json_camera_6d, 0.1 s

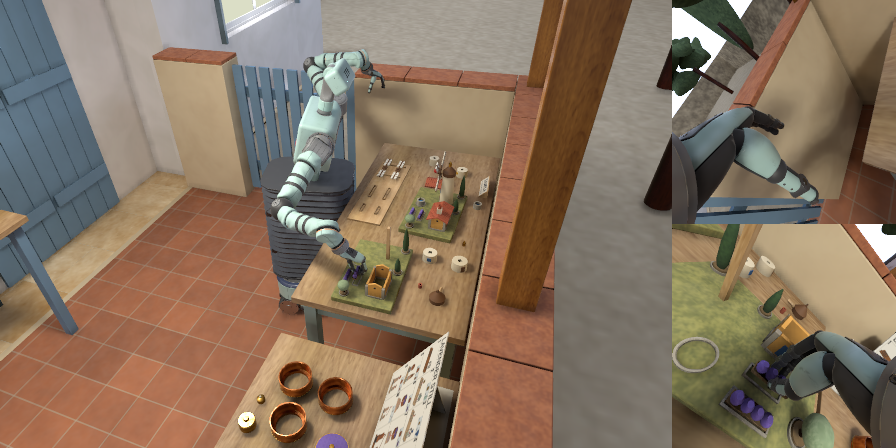R 77 170 1702, 7 76 65, 93 19 -32, 9, tips 13 28 104, 20 48 106, 6 49 105. L 211 -705 2450, 5 79 61, -79 40 -47, 81, tips 13 10 103, 18 -89 104, 3 -90 105. Base. Camera 1231, -4 -80 -60
{"right": {"position": [0.077, 0.170, 1.702], "rotation": [0.360, -0.623, 0.695, 0.931, 0.186, -0.315], "gripper": 0.009, "thumb": [0.013, 0.028, 0.104], "index": [0.020, 0.048, 0.106], "middle": [0.006, 0.049, 0.105]}, "left": {"position": [0.211, -0.705, 2.450], "rotation": [0.618, 0.454, -0.642, -0.785, 0.404, -0.470], "gripper": 0.081, "thumb": [0.013, 0.010, 0.103], "index": [0.018, -0.089, 0.104], "middle": [0.003, -0.090, 0.105]}, "base": [0.000, 0.000, 0.000]}

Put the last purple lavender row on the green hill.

{"right": {"position": [0.081, 0.181, 1.708], "rotation": [0.389, -0.614, 0.687, 0.919, 0.204, -0.338], "gripper": 0.000, "thumb": [0.015, 0.040, 0.100], "index": [0.019, 0.041, 0.104], "middle": [0.005, 0.046, 0.103]}, "left": {"position": [0.211, -0.705, 2.450], "rotation": [0.618, 0.454, -0.642, -0.785, 0.404, -0.470], "gripper": 0.081, "thumb": [0.013, 0.010, 0.103], "index": [0.018, -0.089, 0.104], "middle": [0.003, -0.090, 0.105]}, "base": [0.000, 0.000, 0.000]}
